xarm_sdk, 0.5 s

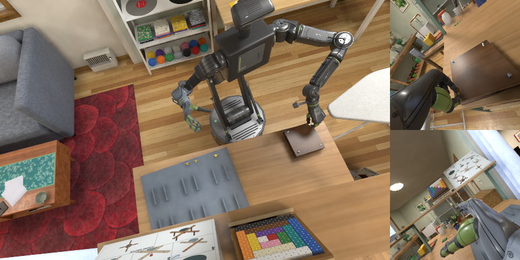R 316 -398 1210, 79 61 -8, 60 -73 32, 96, tips 15 -12 123, 21 106 124, 4 106 125, -13 107 122, -28 104 102. L 513 166 911, 0 1 -100, -100 -2 0, 0, tips 17 -37 123, 16 -60 124, 6 -43 72, -10 -40 64, -21 -39 57. Base. Camera 813 -540 2226, -42 7 -91, 44 89 -14
right.set_servo_cartesian([316.3, -398.2, 1210.4, 103.3, -70.6, 115.3])
right.set_gripper_position(850)
right.move_thumb(14.9, -12.0, 123.1)
right.move_index(21.1, 105.6, 124.2)
right.move_middle(3.9, 106.3, 125.3)
right.move_ring(-12.6, 106.7, 121.6)
right.move_little(-28.2, 104.4, 102.2)
left.set_servo_cartesian([513.4, 166.1, 911.2, -179.9, 0.4, -89.0])
left.set_gripper_position(0)
left.move_thumb(16.8, -36.7, 122.6)
left.move_index(15.7, -59.7, 124.2)
left.move_middle(6.3, -43.4, 71.9)
left.move_ring(-9.7, -40.4, 63.7)
left.move_little(-21.0, -38.9, 57.3)
base.move(0.0, 0.0, 0.0)

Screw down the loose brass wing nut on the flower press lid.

right.set_servo_cartesian([316.2, -398.3, 1210.5, 103.4, -70.6, 115.2])
left.set_servo_cartesian([513.8, 165.6, 912.1, -180.0, 0.2, -130.9])
left.move_thumb(16.1, -46.0, 119.5)
left.move_index(17.5, -48.2, 120.9)
left.move_middle(6.4, -43.5, 66.2)
left.move_ring(-9.6, -40.3, 58.2)
left.move_little(-20.7, -39.9, 53.4)
base.move(-0.1, -0.1, 0.0)
